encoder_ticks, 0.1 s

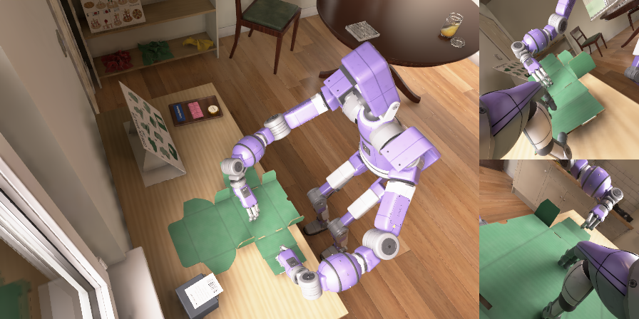R joints 85 14 -47 56 79 -83 -74, 570 -32 17, 0 0 -100, -18 98 0, 82, tips 15 -2 124, 21 95 126, 5 95 125, -12 97 121. L joints 76 40 -37 56 103 -87 -91, 545 245 22, 0 -24 -97, 0 97 -24, 30, tips 16 -15 108, 16 -76 107, 6 -43 74, -10 -40 66. Torso joints 389. Base. Camera 962 622 1377, -27 -53 -80, -90 43 3
3010,2204,1518,2686,2949,1098,1204,82,15,-2,124,21,95,126,5,95,125,-12,97,121,2916,2498,1622,2680,3219,1055,1015,30,16,-15,108,16,-76,107,6,-43,74,-10,-40,66,389,0,0,2048

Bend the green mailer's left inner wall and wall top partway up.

3011,2200,1508,2677,2937,1102,1207,83,15,-2,125,20,96,125,3,96,126,-12,97,121,2919,2505,1627,2722,3223,1052,1056,27,17,-17,106,16,-76,107,6,-43,74,-10,-40,66,388,0,0,2048
